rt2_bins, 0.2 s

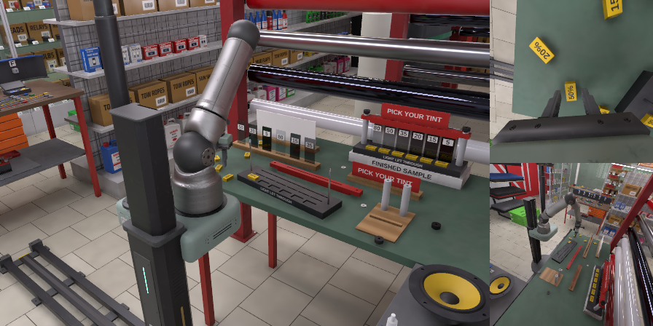R 383 242 31, 0 0 -100, 36 -93 0, 40. Base. Camera -654 -767 715, 69 58 -43, 63 -78 -4

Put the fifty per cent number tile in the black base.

0 128 128 120 128 128 128 163 128 128 128
